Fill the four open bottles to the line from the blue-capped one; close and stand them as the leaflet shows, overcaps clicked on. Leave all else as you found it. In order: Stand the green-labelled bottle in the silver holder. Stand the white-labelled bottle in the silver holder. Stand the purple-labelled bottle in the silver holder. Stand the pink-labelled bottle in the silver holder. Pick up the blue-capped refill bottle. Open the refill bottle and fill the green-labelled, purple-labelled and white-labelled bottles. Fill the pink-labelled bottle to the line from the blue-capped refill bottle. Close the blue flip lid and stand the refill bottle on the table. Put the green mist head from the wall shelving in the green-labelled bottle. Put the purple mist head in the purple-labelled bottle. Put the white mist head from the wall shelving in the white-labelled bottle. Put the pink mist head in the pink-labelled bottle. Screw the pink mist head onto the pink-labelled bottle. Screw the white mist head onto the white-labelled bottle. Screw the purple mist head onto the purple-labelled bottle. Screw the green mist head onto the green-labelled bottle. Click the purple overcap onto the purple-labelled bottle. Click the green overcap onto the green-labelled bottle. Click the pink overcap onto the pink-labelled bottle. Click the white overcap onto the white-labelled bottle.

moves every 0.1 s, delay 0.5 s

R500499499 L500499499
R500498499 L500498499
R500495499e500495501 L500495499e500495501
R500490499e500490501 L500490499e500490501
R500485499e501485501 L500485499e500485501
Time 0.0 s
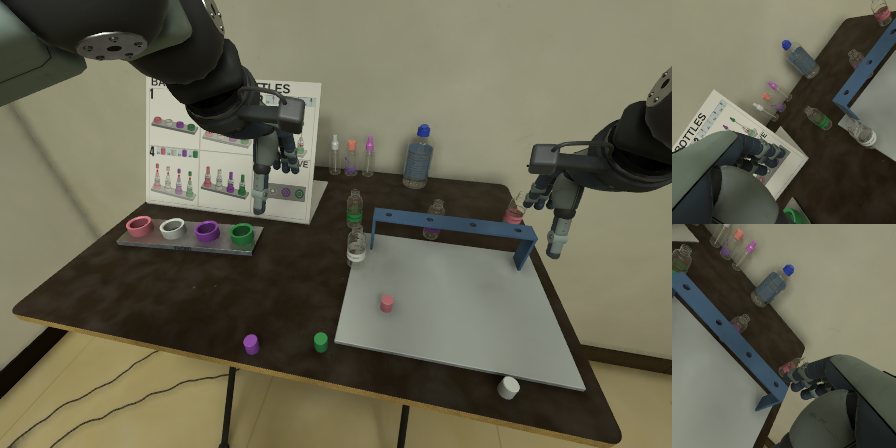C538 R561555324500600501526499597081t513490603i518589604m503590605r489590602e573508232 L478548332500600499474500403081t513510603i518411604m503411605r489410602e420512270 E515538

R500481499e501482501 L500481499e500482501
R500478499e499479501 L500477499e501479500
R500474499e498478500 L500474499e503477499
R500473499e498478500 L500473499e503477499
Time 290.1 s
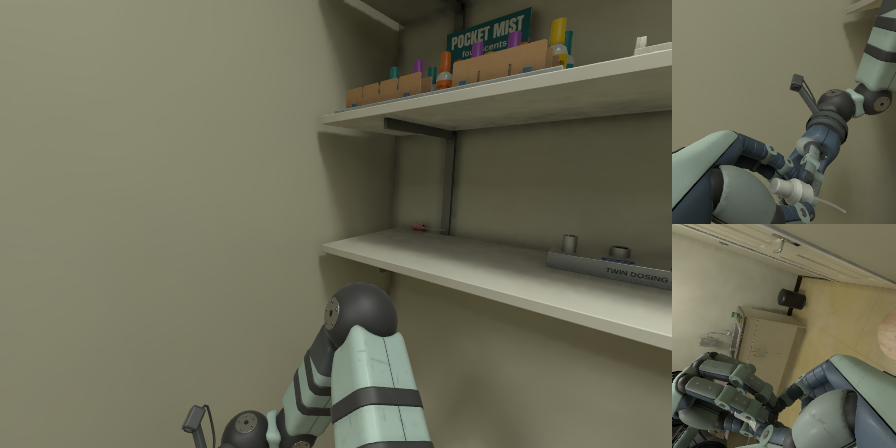C510 R452594294516469406431564467007t512525604i513551605m506538552r492536546e506544337 L454592290540579546551523417018t513477605i520445606m506447606r492466555e434527186 E430510

Lr500500498
Lr500500498
Rt501507498i501493498 Lr500500498
Rt500499500i500500501
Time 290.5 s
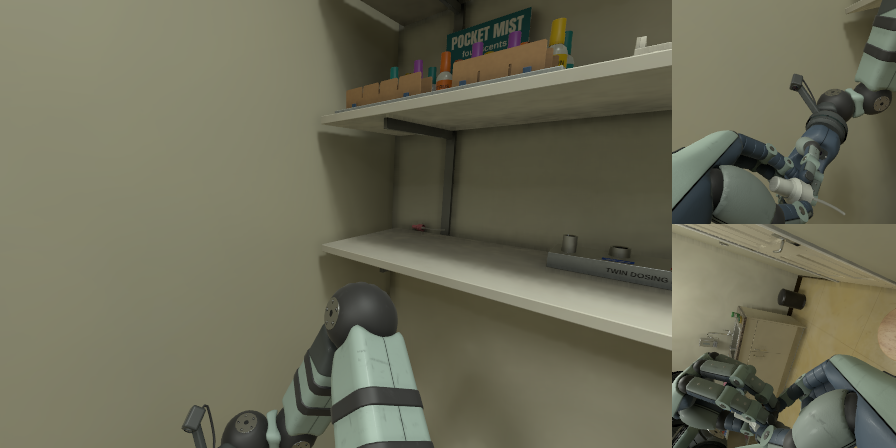C510 R452594294516469406431564467007t512525604i513551605m506538552r492536546e506544337 L454592290540579546551523417015t512475604i520447606m505449605r492466553e434527186 E430510

R500500499i500501500 Lt503483494m499509496r500499498
hold
Rt501500500i500501499
Rt500499500 Lr500499499
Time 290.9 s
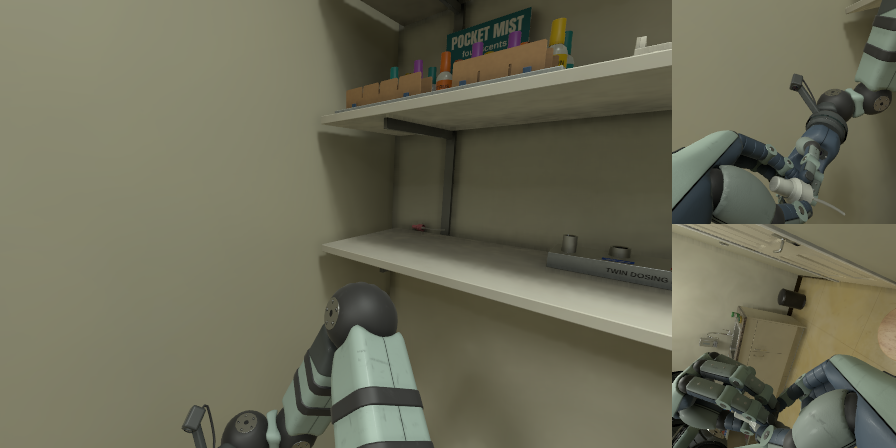C510 R452594294516469406431564467007t512525604i513551605m506538552r492536546e506544337 L454592290540579546551523417014t512475604i520448605m506449605r492466551e434527186 E430510

Rt500496500i500505500m500500501
Rt501492500i500511500m500500502r500499504
Ri500509500m500498506
Rt501497500i500505500m500498506r500499504 Lr500499499
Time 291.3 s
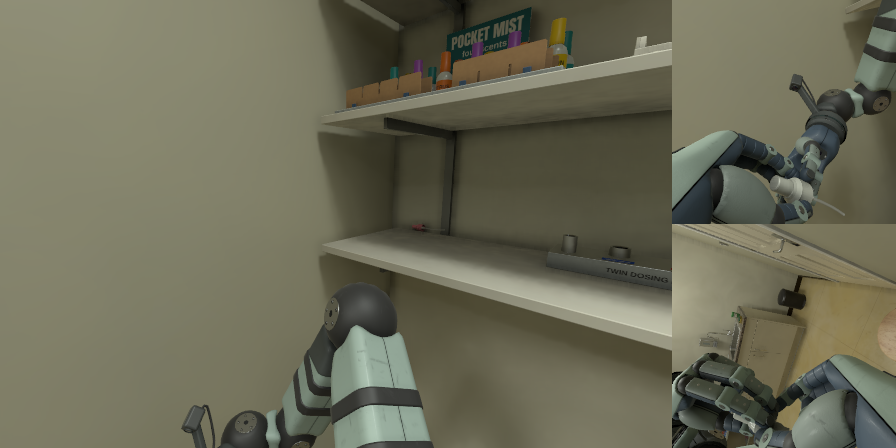C510 R452594294516469406431564467010t512522604i513553605m506538552r492536546e506545337 L454592290540579546551523417014t512475604i520447605m505449605r492466549e434527186 E430510

Rm500499506r500499505
Rm499501504
Rm499501503r500500504
R501499499r500500502
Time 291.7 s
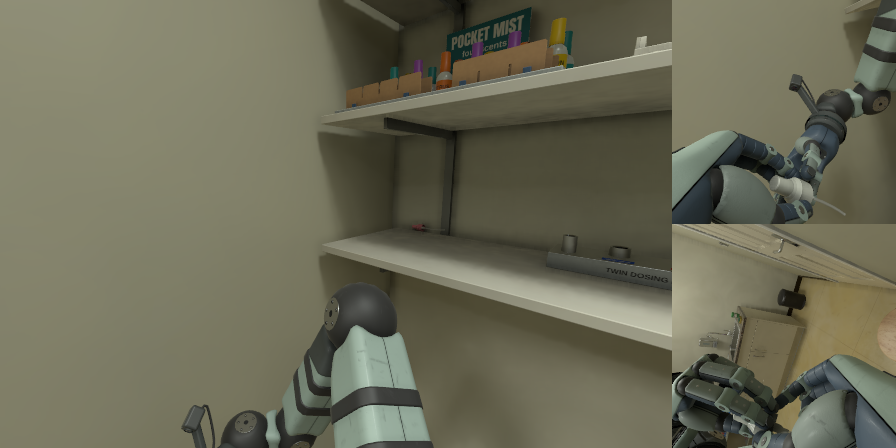C510 R452594294516469406431564467019t512517604i513561605m506537554r492535548e506545337 L454592290540579546551523417014t513475604i520447605m505450605r492465548e434527186 E430510

Rm500500501
hold
R501500499
hold
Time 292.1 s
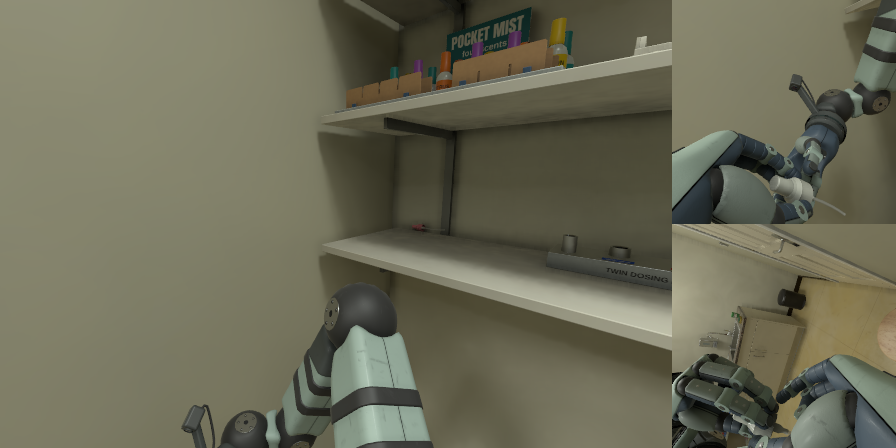C510 R452594294516469406431564467022t513515604i513563605m506536560r492534553e506545337 L454592290540579546551523417014t513475604i520447605m505450605r492464547e434527186 E430510

R500502505 L497493494
R498505514 L491481486
R497506520 L488476477498503503500
R497506519e514524515 L488480471495510509500
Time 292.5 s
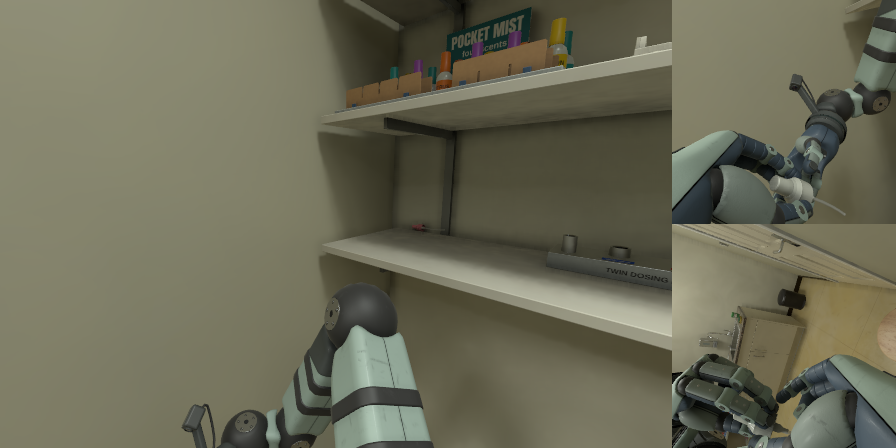C510 R452594294516469406431564467022t513515604i513563605m505536562r492534555e506545337 L454592290540579546551523417014t513475604i520447605m505450605r492464547e434527186 E430510

R498505514e515521512 L490489466493516513500
R500502506 L492499463491520516500
L493508462490521518500
L493516463490521517500e498504482
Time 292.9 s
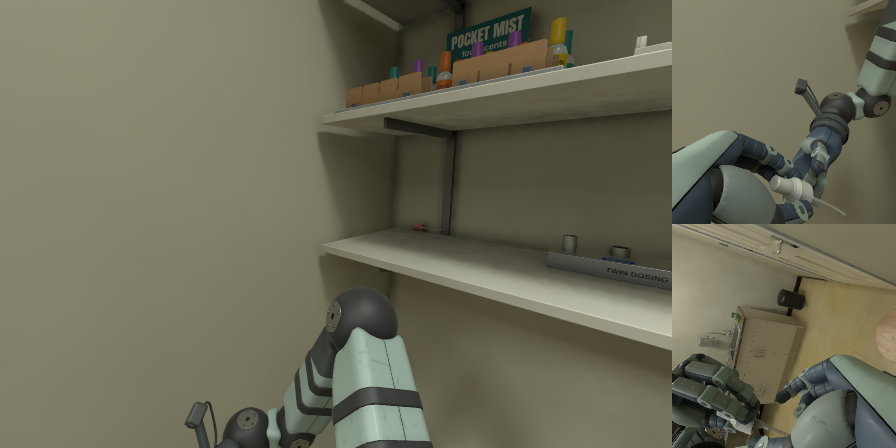C510 R452595298516469406431564467022t513515604i513563605m505536562r492534555e506547339 L452588287540579546551523417014t513475604i520447605m505450605r492464547e434526181 E430510

L494523464490521517500
L495529466490521518500
R501499499 L496530469491520517500
L497528472492518515500
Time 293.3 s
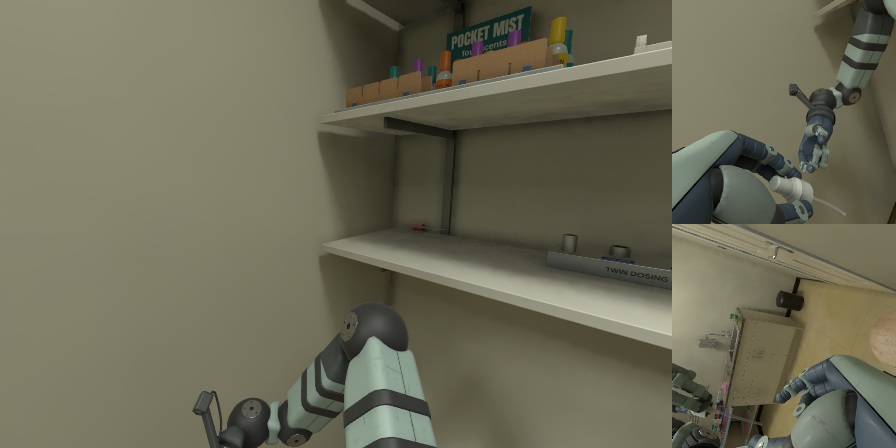C510 R451597305516469406431564467022t513515604i513563605m505536562r492534555e511554343 L446584272531591528524521405014t513475604i520447605m505450605r492464547e435527164 E430510

L498521479494513510500
L499509489
L499502496499501501500
hold
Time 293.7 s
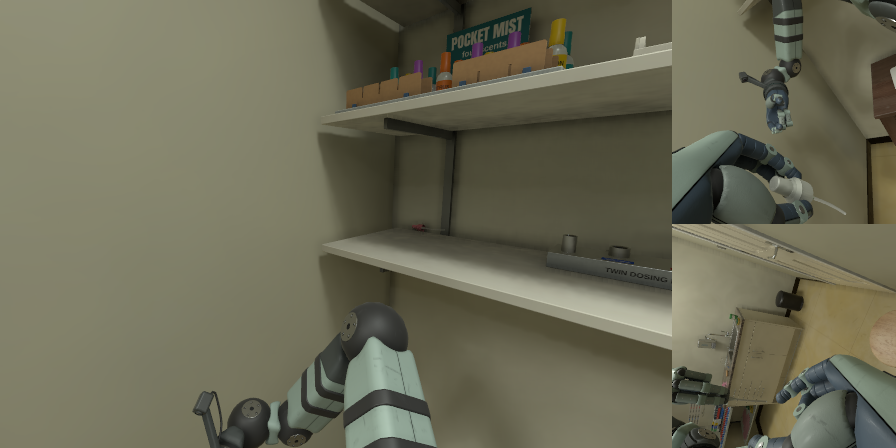C510 R451598305516469406431565467022t513515604i513563605m505536562r492534555e511554343 L443595257511599508489509401014t513475604i520447605m505450605r492464547e436528160 E430510

hold
R499505505503503495500
R496512512507507490500
R495517519510510487500
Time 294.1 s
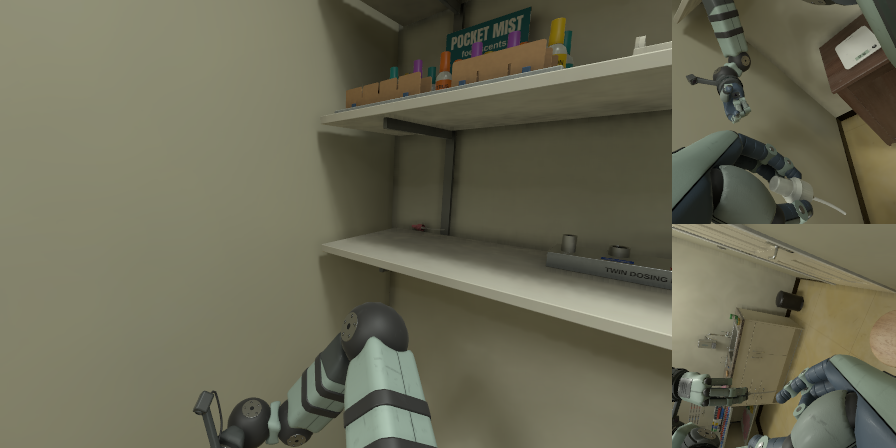C510 R451597305516469406431564467022t513515604i513563605m505536562r492534555e511554343 L442602250500600500474500403014t513475604i520447605m505450605r492464547e436528160 E430510

R496519525513513484500
R499519532515516483500
R502517537517517483500
R504512539517516485500e485478482
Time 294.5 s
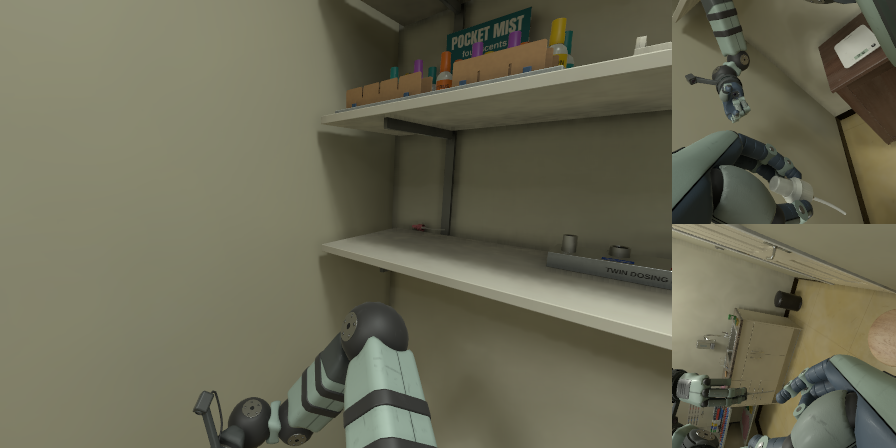C510 R450599307511471405433569471022t513515604i513563605m505536562r492534555e510552342 L442603250500600500474500403014t513475604i520447605m505450605r492464547e436527160 E430510

R507508540517516487500e483480481
R509503542518517488500
R512498544518517488500
R514493544518516490500e487484480
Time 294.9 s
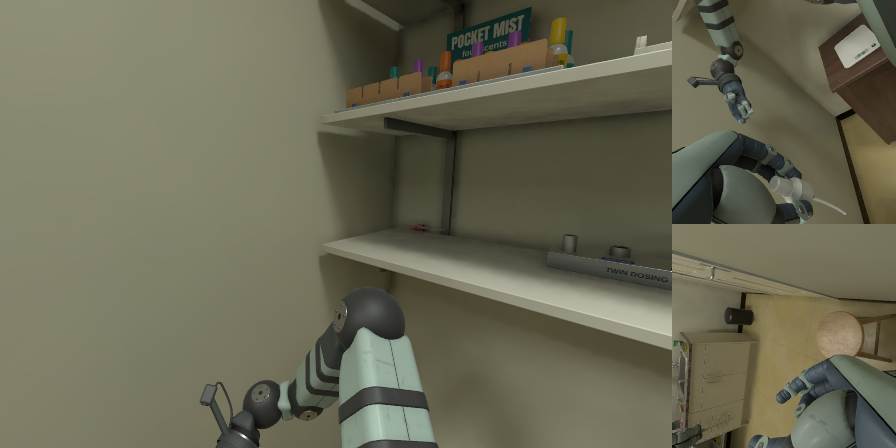C510 R448608319486491401449586499022t513515604i513563605m505536562r492534555e508543336 L442603250500600500474500403014t513475604i520447605m505450605r492464547e436527160 E430510

R516488543518516491500e485485480
R518482543519516492500e490485479
R520476545521517493500e487486478
R523468545522517493500e487487476
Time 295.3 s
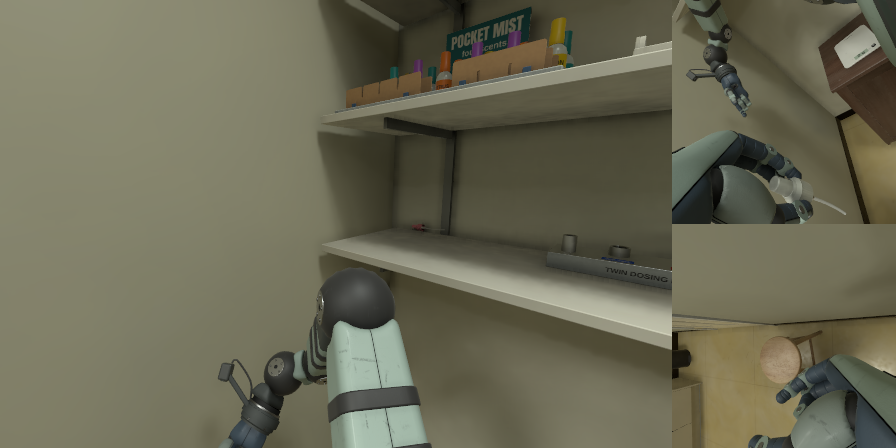C510 R449612336466517408468590529022t513515604i513563605m505536562r492534555e503536329 L442603250500600500474500403014t513475604i520447605m505450605r492464547e436527160 E430510

R524462542522516494500e492487476
R525457538522516496500e493489476
R526453534521515497500e489492477
R526448529521514497500e491492476
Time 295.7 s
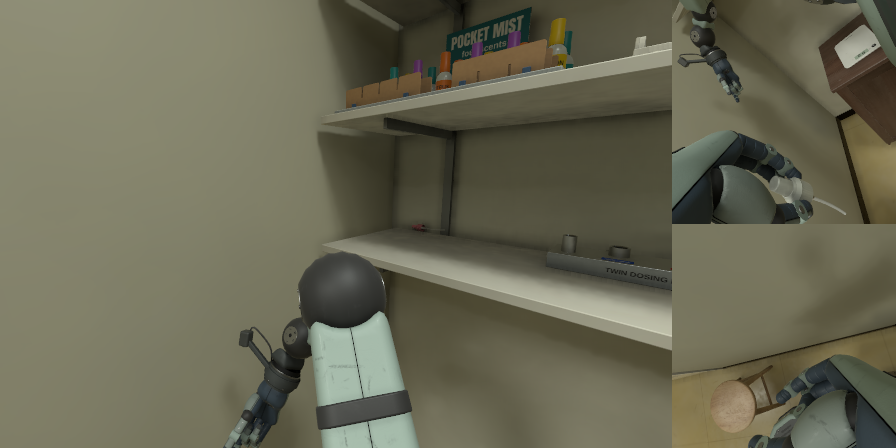C510 R455609356450546427490581557022t513515604i513563605m505536562r492534555e499529321 L442603250500600500474500403014t513475604i520447605m505450605r492464547e436527160 E430510

R526445525522514497500
R525443519521513498500
R525443514520512499500e491495479
R524443510520511500500e489497481
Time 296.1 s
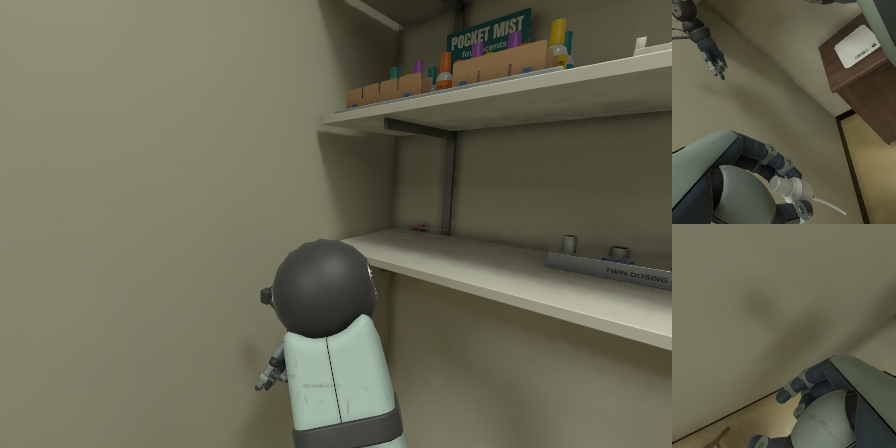C510 R465594376440569459513558580022t513515604i513563605m505536562r492534555e495524310 L442603250500600500474500403014t513475604i520447605m505450605r492464547e436527160 E430510

R523444505519510500500e494497480 L501500499
R524440501519510500500
R525438497519510500500
R520450494516508500500
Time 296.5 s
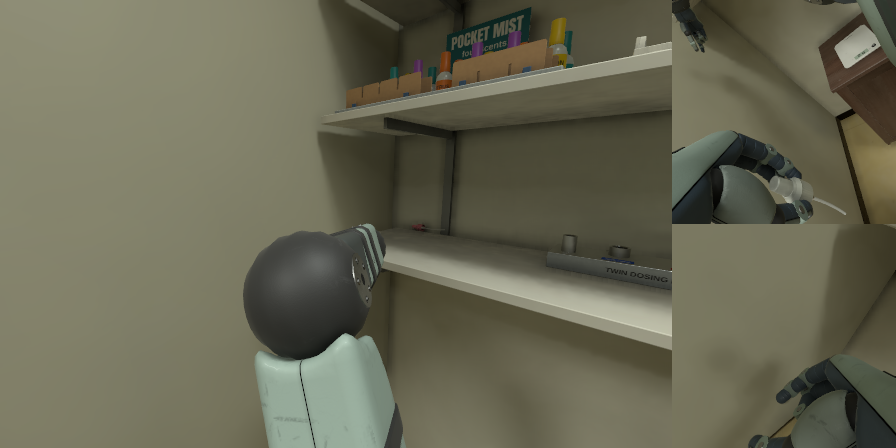C510 R475571389439579495532530590022t513515604i513563605m505536562r492534555e493520299 L442603250500600500474500403014t513475604i520447605m505450605r492464547e436527160 E430510

R513467494511505501500e494500490
R506484496
R501495499501501500500
hold
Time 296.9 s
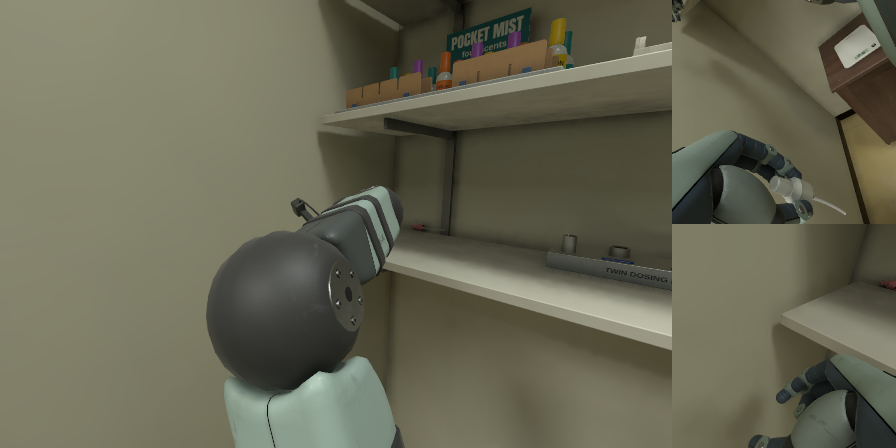C510 R485546394441576528546504588022t513515604i513563605m505536562r492534555e491518290 L442603250500600500474500403014t513475604i520447605m505450605r492464547e436527160 E430510

hold
B500500499
B503493492
B508480479
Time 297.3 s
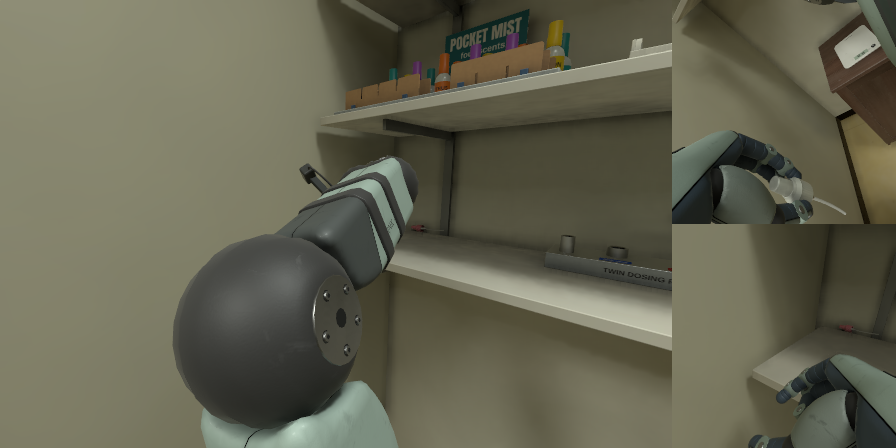C510 R491530393443569545553490584022t513515604i513563605m505536562r492534555e489518286 L442603250500600500474500403014t513475604i520447605m505450605r492464547e436527161 E430510

B513466465
B516456455
B518451450
B517452451
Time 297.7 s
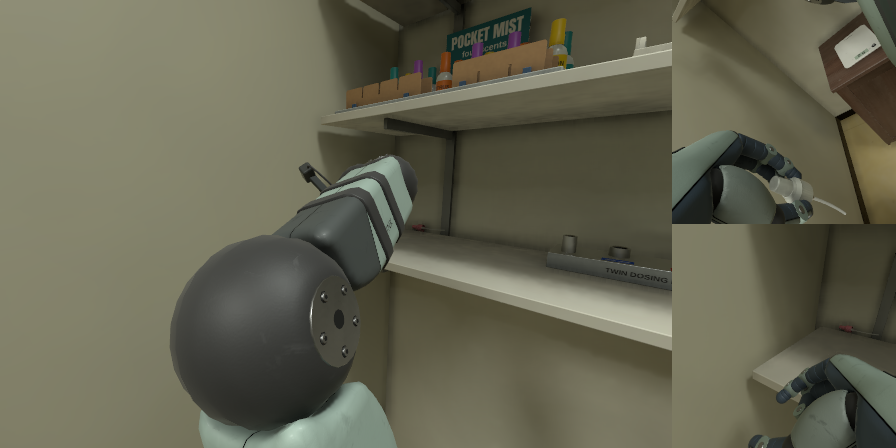C510 R491530393443569545554490584022t513515604i513563605m505536562r492534555e489518285 L442603250500600500474500403014t513475604i520447605m505450605r492464547e436527160 E430510

B515459458
B511469468
B505485484
B505494492
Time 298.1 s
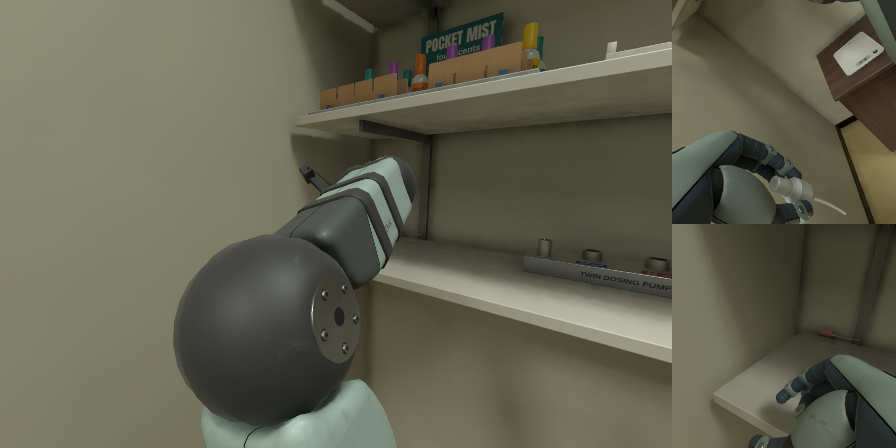C509 R491530394443569545554490584022t513515604i513563605m505536562r492534555e491518292 L442603251500600500474500403014t513475604i520447605m505450605r492464547e435527168 E430510

B513494488
B526488477
B537481467
B544477461
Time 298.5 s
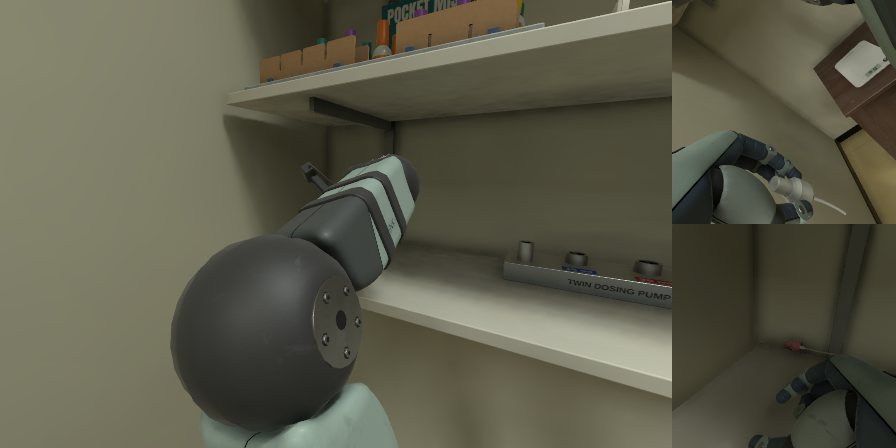C510 R491531392443569544554491584022t513515604i513563605m505536562r492534555e490517281 L442603248500600499474499403014t513475604i520447605m505450605r492464547e437527156 E430510

B547474458
R502500502 B546475459
B539480465
B529486474
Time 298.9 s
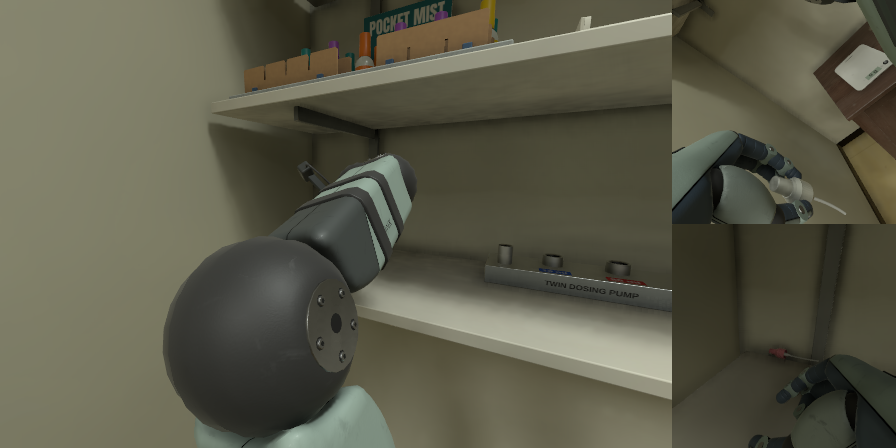C509 R490528393443568546554489584022t513515604i513563605m505536562r492534555e487518290 L441602251500600501474501403014t513475604i520447605m505450605r492464547e434528165 E430510

B516492485
hold
hold
hold
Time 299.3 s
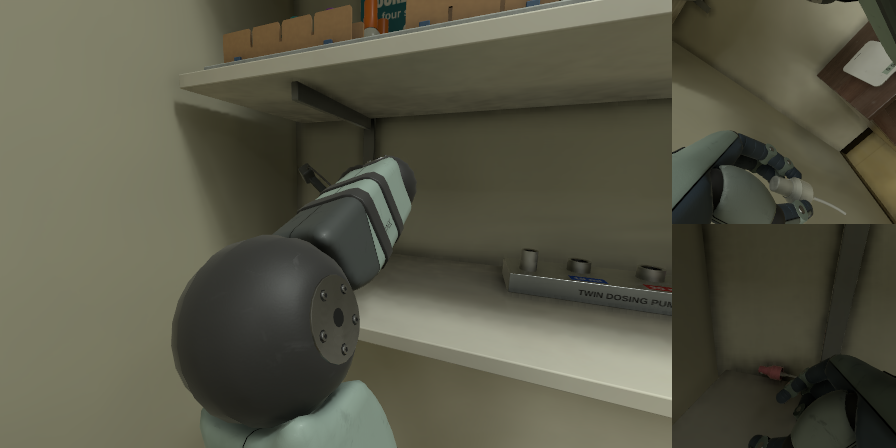C510 R491531393444570544554490584022t513515604i513563605m505536562r492534555e491518283 L442603249501600499474499403014t513475604i520447605m505450605r492464547e438527159 E430510

hold
hold
hold
hold
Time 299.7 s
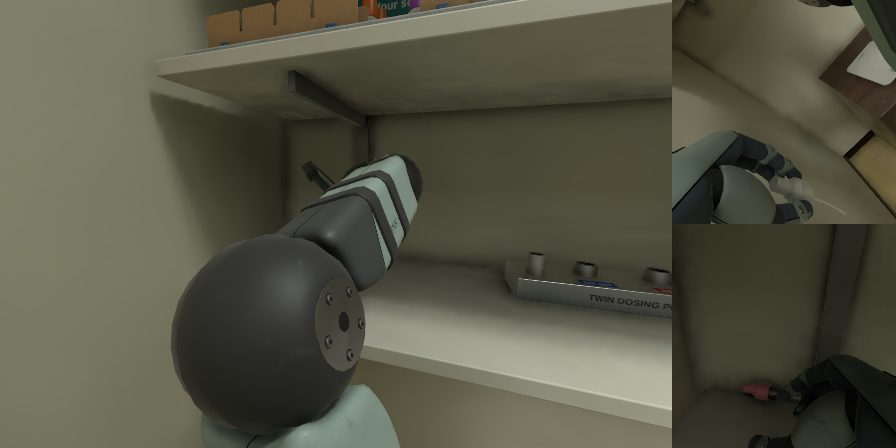C510 R492530392443569545554490584022t513515604i513563605m505536562r492534555e491518284 L443603249500600500474500403014t513475604i520447605m505450605r492464547e437527159 E430510

hold
hold
hold
R501501500497497496500t500496500i500503500
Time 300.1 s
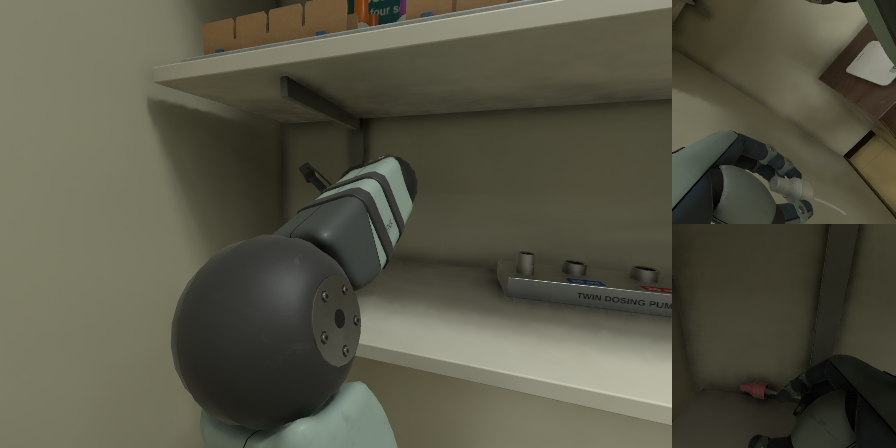C510 R491530393443569545554490584022t513515604i513563605m505536562r492534555e489518286 L441603250500600500474500403014t513475604i520447605m505450605r492464547e436527161 E430510

R500503503493494492500t500493500i500507500
R501504504492493490500t500490500i500510500
R503504504492494490500t500489500i500511500
R503503503492494491500t500488500i500511500 Lt501483494i499510497m500507497
